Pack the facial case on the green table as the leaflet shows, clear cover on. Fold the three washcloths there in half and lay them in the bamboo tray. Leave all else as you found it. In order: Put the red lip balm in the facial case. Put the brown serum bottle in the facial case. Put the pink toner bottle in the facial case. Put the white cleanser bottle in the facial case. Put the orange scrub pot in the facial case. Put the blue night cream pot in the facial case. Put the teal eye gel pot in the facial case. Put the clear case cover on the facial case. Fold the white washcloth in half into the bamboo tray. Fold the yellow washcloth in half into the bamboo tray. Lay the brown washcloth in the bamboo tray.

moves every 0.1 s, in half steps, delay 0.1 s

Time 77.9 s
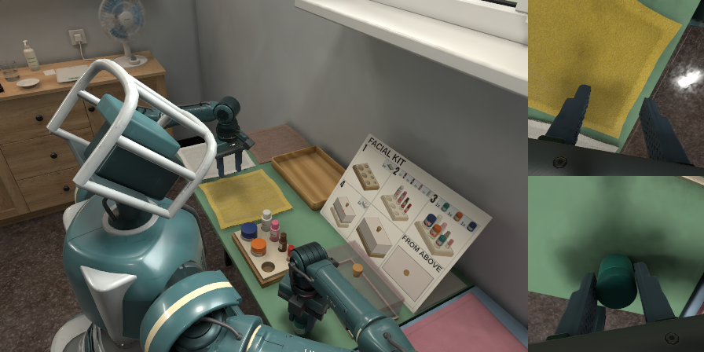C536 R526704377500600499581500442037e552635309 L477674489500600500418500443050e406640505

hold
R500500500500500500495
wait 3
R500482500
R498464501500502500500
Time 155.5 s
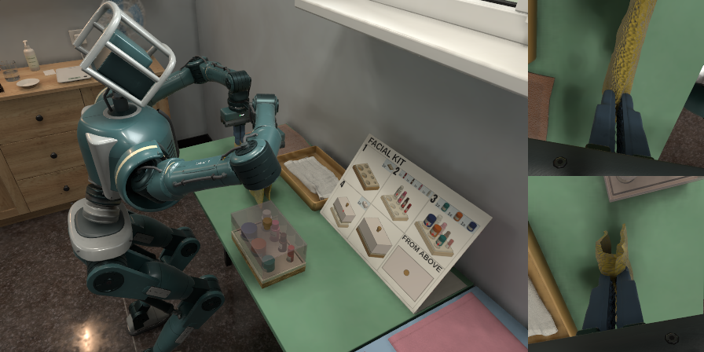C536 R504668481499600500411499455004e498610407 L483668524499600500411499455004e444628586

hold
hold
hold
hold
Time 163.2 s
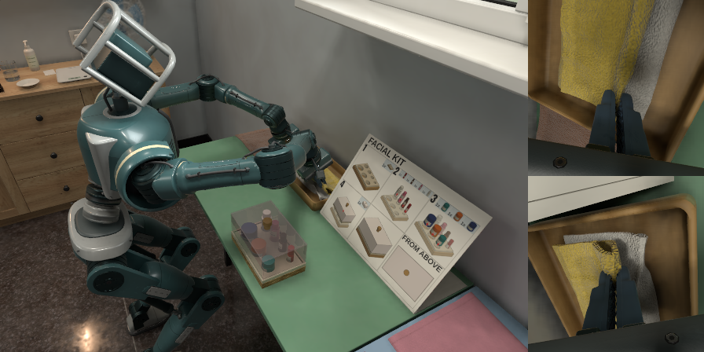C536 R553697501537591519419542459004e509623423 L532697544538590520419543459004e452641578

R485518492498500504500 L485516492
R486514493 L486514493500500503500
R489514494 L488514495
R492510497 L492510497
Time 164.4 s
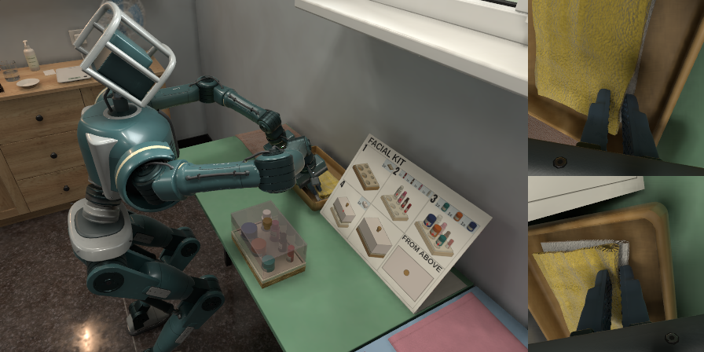C536 R549702499536592518418540459013e509625422 L528702542536591519418540459013e451643579

hold
hold
R500498500500500500509 L500500500500500500509
R500496500 L500498500
R500494500500500500509 L500496500500500500511
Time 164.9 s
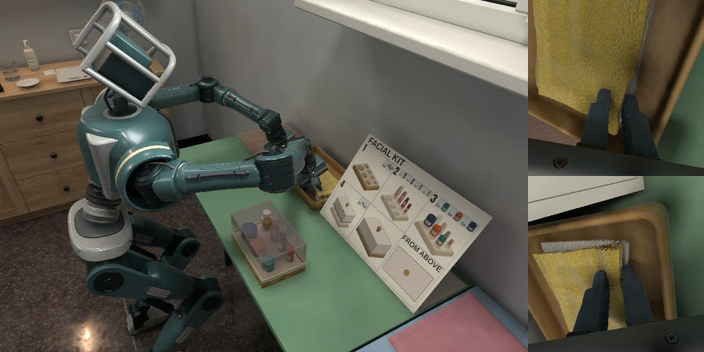C536 R549702499536592518418540459019e509625422 L528701542536592519418540459017e451643579

R500494500 L500494500
L500494500
R500496500
L500498500
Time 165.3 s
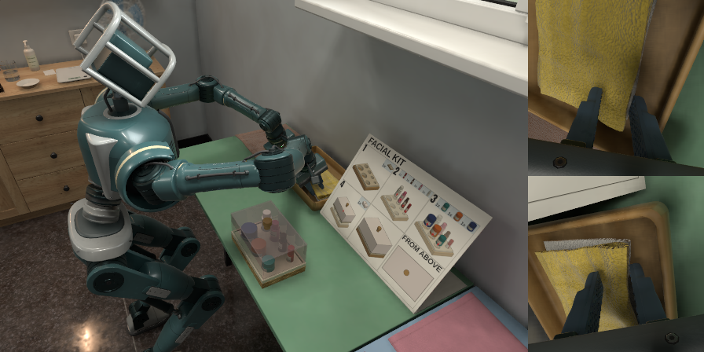C536 R549701499536592518418540459028e509625422 L528700542536592519418540458028e451643579

L500498500
hold
hold
hold
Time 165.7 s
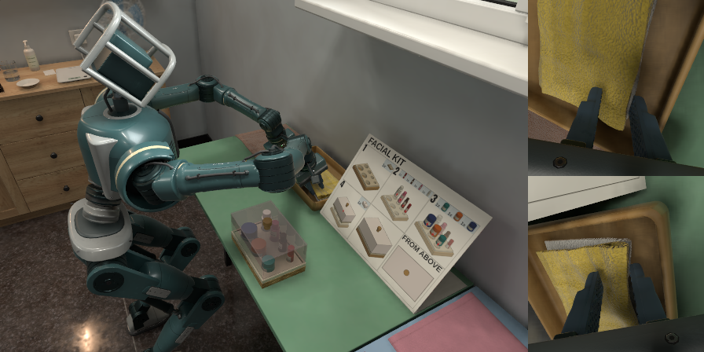C536 R549701499536592518418540459028e509625422 L528700542536592518418540459028e451643579

R496488498 L499488498
R495472497498500501500 L495472497500500503500
R492456497498500504500 L495456497498500504500
R494450500498500507503e493474501 L493452501498500507503
R493454514494500511500 L492454515494500511500
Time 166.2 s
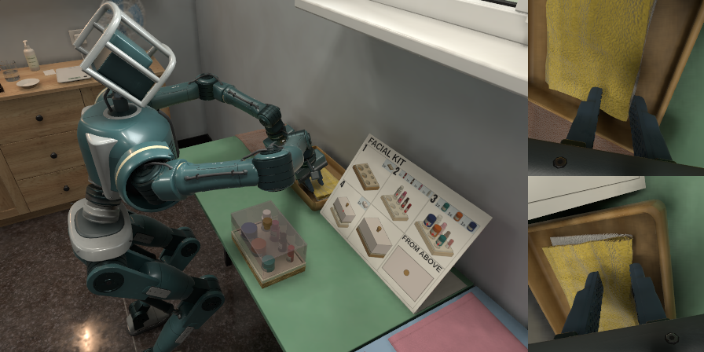C536 R548696499534592518418539458028e508623420 L527695542534592518418539458028e451640579

R491458532492500515503 L491460532492500515503
R488466556490500516500 L490468556492500518500
R487474570492500518500 L488474569492500518500
R486484576492500518500 L486484576492500518500
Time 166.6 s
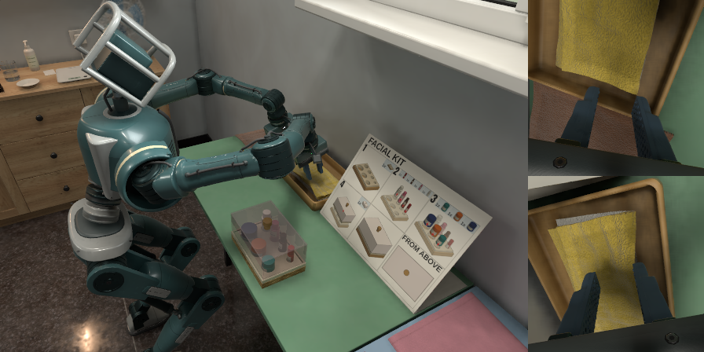C536 R547687505525596513414528457034e508618428 L525686548525596514414529457034e449637581

R485494571492500515504 L486494573493500517504
R487500567493500514500 L487500567492500515500e485494519
R487502567493500514500 L487502567493498514500e488498516
R488502569493500514500 L487502567493498514500e492502512
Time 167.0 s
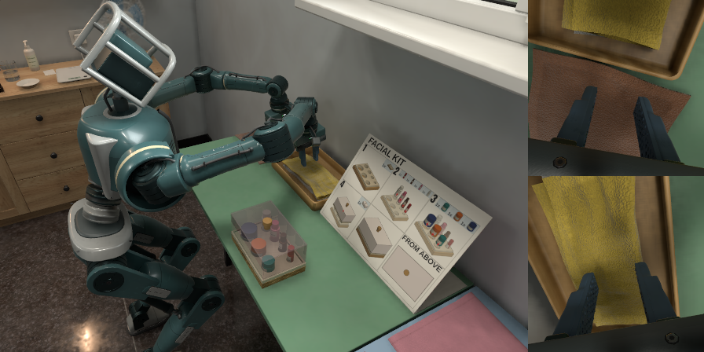C536 R544685520514599507412516456038e509620447 L523684563514599507412516456038e446636586

R488504569493500514503 L487506567493500514503
R489506563495500512500 L487506564495500512500
R490506559495500510500 L490506559495500512500
R493506546495500507500 L491506545495500510500
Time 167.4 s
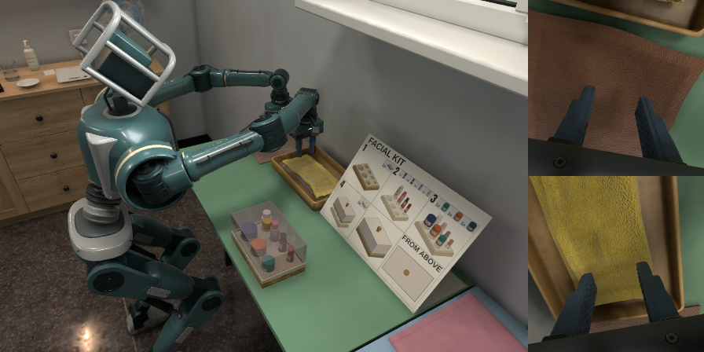C536 R541686534504600502411504455041e505625465 L520685577505600503411505455041e444637589

R493506535497500505500 L494506532497500505500
R497504518 L496504517500500503500
hold
R502500499500500500500
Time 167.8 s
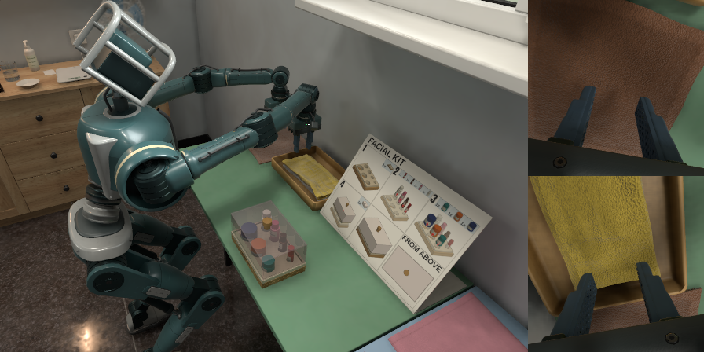C536 R539687541499600500411499455041e500630478 L518686584500600500411500455041e444638589

L500500500
hold
hold
B500504500
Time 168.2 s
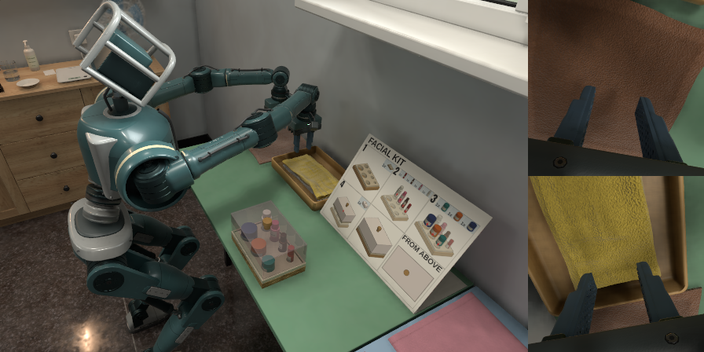C536 R539687541499600500411499455041e500630478 L518686584500600500411500455041e444638588

B500510500
B500518500
B500524500
B500530500
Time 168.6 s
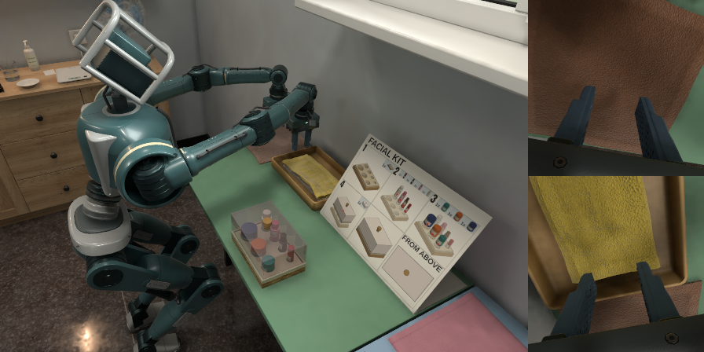C536 R537687545499600500411499455041e498630481 L516686588500600501411500455041e442638592

B500533500
B500535500
B500534500
B500533500
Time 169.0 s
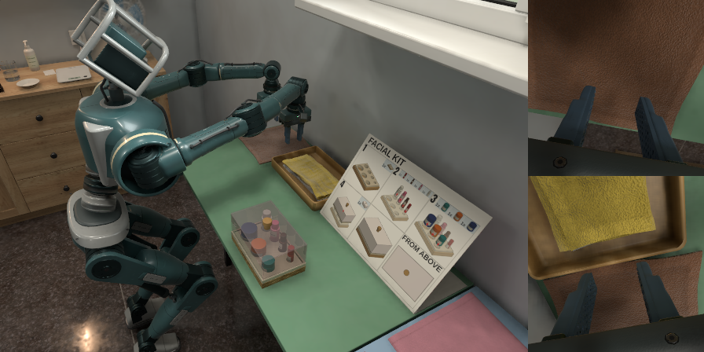C536 R531687558499600500411499455041e492630493 L510686601500600500411500455041e436638604

B500529501
B500525501
B500518500
B500511499
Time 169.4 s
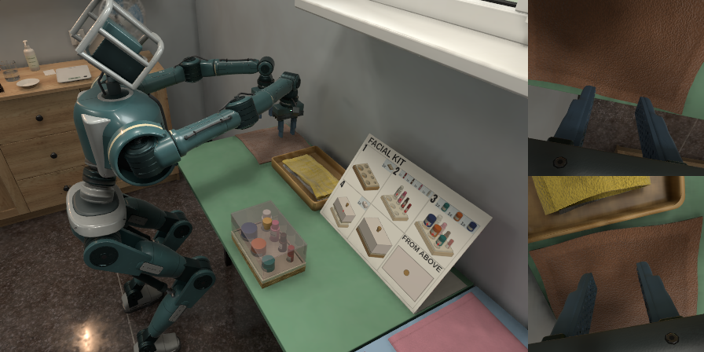C536 R526687569499600500411499455041e487630504 L504686611500600500411500454041e431638615

hold
hold
hold
hold
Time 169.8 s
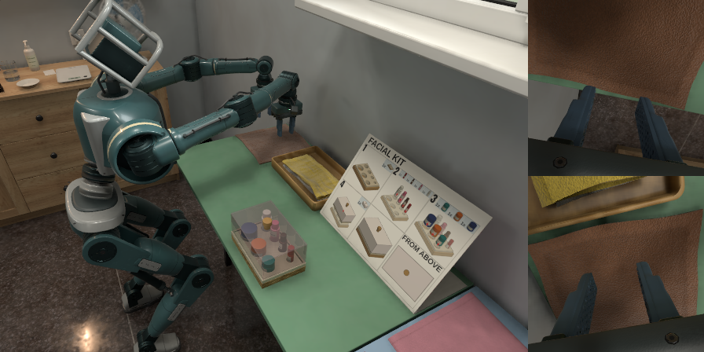C536 R525687570499600500411499455041e486630506 L504686613500600500411500455041e430638617

hold
R502510499 L501510502
R504520499 L504520502
R506536498 L508534503
R506544498 L510542505
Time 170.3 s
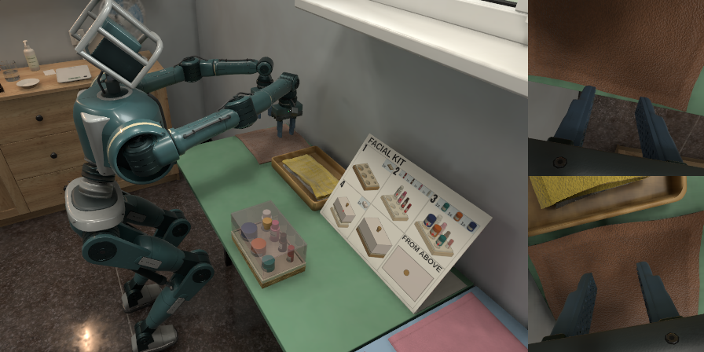C536 R526688570499600500411499455041e486631506 L504688613500600500411500455041e430639617

R506552498 L507552505
R504556499502500499500 L505556503
R501556502 L504554502
R500550500 L502548499499502498500
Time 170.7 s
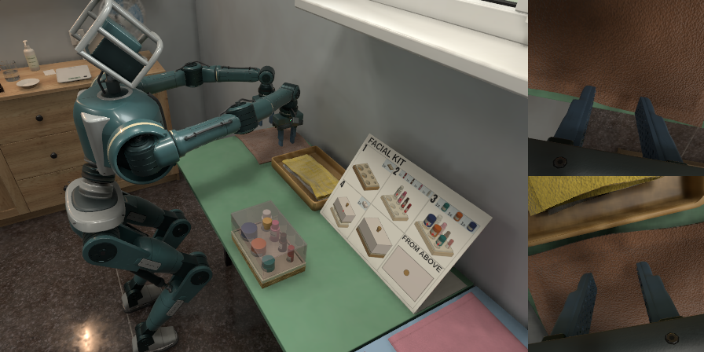C536 R527699569499600500411499455041e487636506 L506698614499600500411500455041e431644616

R500540500 L500538500
R500528500 L498528501
R500514500 L500514500
hold
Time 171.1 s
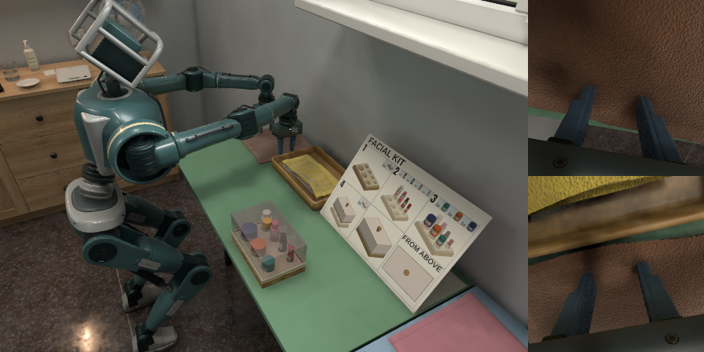C536 R527707569500600500411500455041e487641506 L506706614500600500411500455041e431649615

hold
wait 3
R500502500 L500502500
R501504502 L500506500
R500508500 L500508500
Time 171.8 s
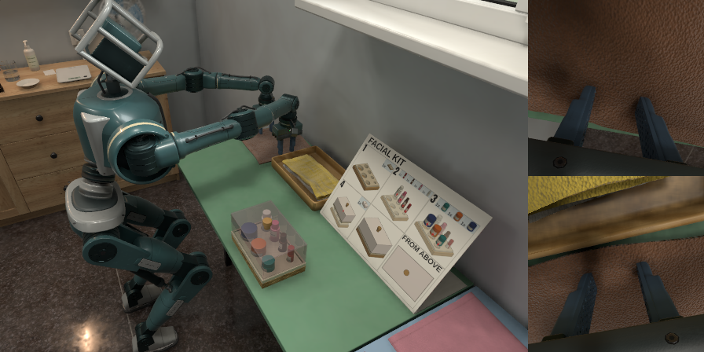C536 R527708569500600500411500455041e487641506 L506707614500600500411500455041e431649615

R500508500 L500508500
R500508500 L500510500
R500510500 L500510500
hold
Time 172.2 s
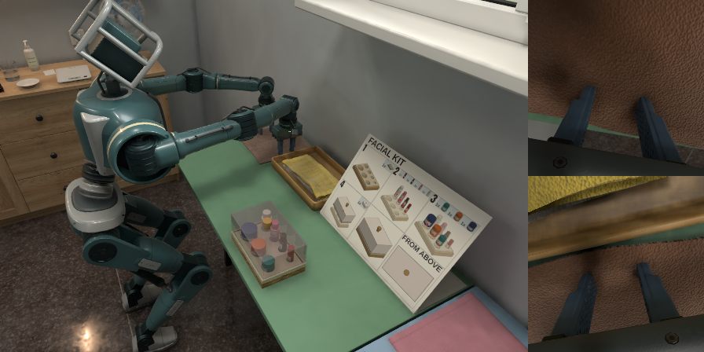C536 R527709569500600500411500455041e487642507 L506708614500600500411500455041e431649615

hold
R500510500498500501494 L500510500500500500494
hold
R500508500 L500512500500500503490
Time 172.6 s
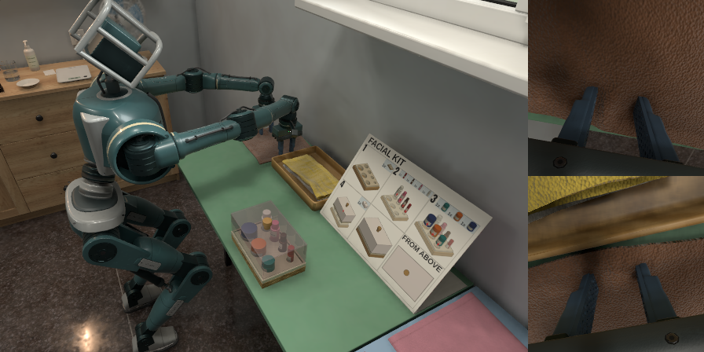C536 R527709569500600500411500455036e487642507 L506708614501600500411501455036e431649615

hold
R500510500500500500495 L499510498498500501504
L497510500500500500500
hold
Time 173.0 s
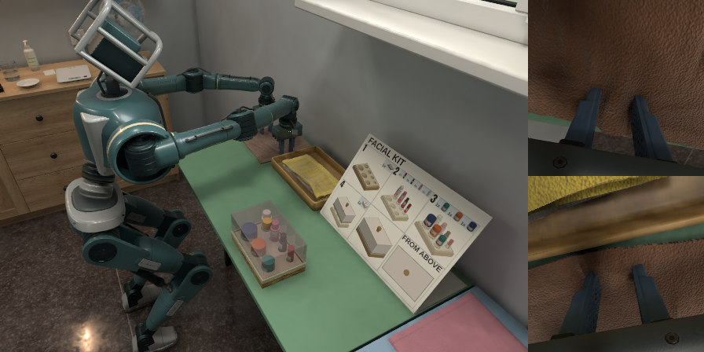C536 R527709569500600500411500455032e487642507 L506708614500600500411500455031e431650615

hold
R500510500498500501493 L500512500498500501494
hold
hold
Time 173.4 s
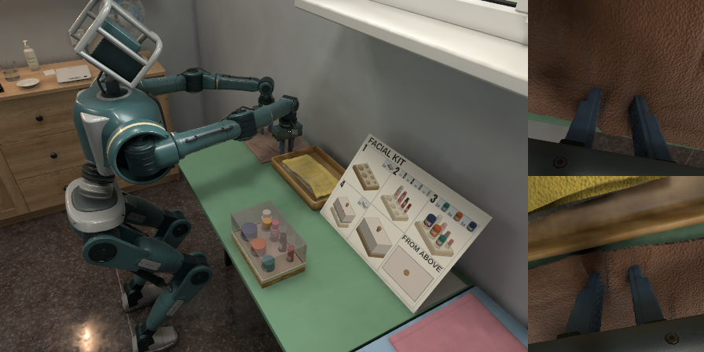C536 R527709569500600500411500455026e486642507 L506708614501600500411501455026e431650615

L497510500
R500508500500500500495 L497510500500500503494
hold
R500510500
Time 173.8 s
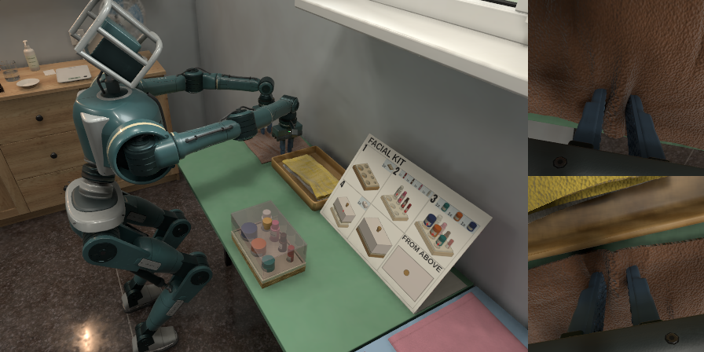C536 R527709569500600500411500455021e486642507 L506708614500600500411500455021e431650615

hold
R500510500500500500494 L500512500500500500494
hold
hold
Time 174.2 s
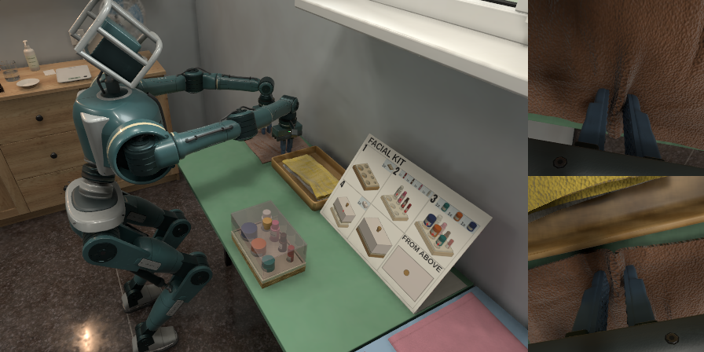C536 R527709569501600500411501455016e487642507 L506708614501600500411501455016e431650615

hold
R500508500498500501494 L498510501500500503494
hold
R500510500 L498512501
hold
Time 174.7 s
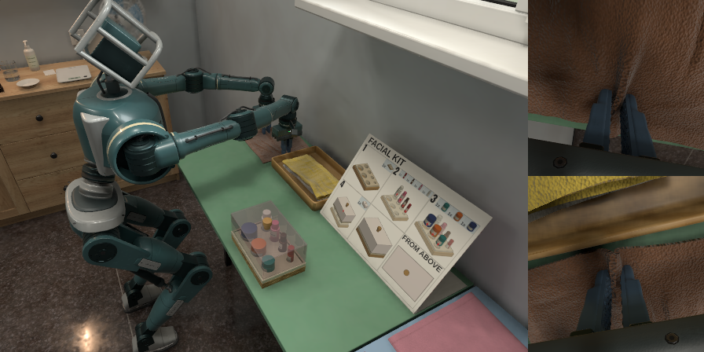C536 R527709569500600500411500455011e486642507 L506708614500600500411500455011e431650615

R500510500500500500497 L498510501500500500497
L498512501500500500497
hold
hold
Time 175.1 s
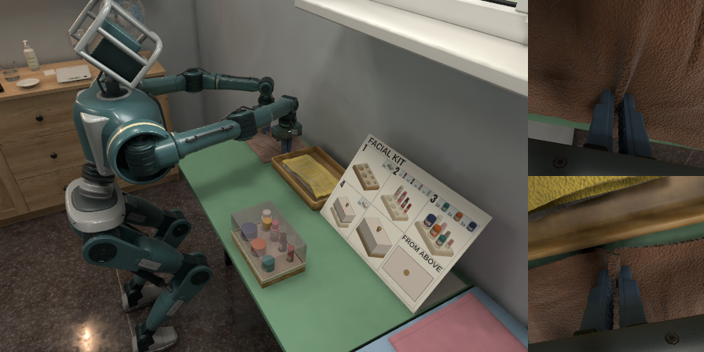C536 R527709569501600500411501455007e487642507 L506708614501600500411501455007e431650615

R502510499500500503497 L498512501500500503497
hold
hold
hold
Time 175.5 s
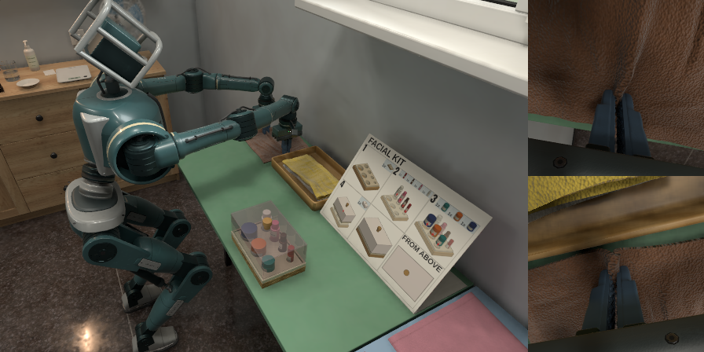C536 R527709569500600500411500455005e486642507 L506708614500600500411500455004e431650615

R502510499500500500497 L500510503500500500497
hold
L500512503
hold
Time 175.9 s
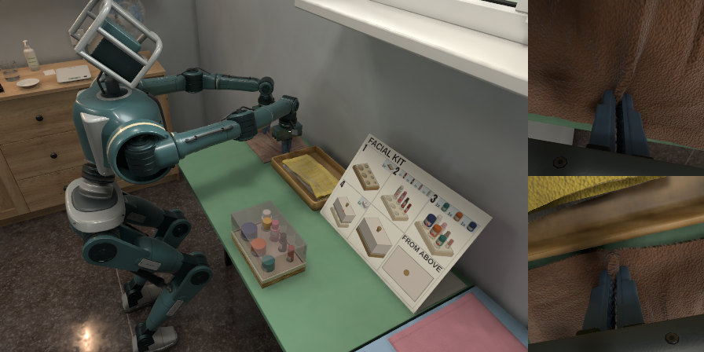C536 R527709569500600501411500455004e487642507 L506708614501600500411501455004e431650615

hold
R502502499 L500504503
R502494499 L498496501
R502482499497500500500 L498482501500498503500
R500468500 L498468501
R501458502 L500458500500500500500
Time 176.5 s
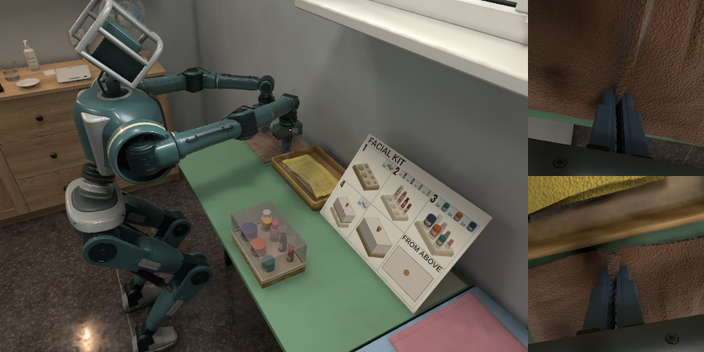C536 R527707569500600500411500455004e487641507 L506705614500600500411500455004e431649616

R501454502502500499500 L500456500
R501454502 L500456500502500499500
R502454499500500497500 L500454500
R500456500500498497500 L500456500500500497500
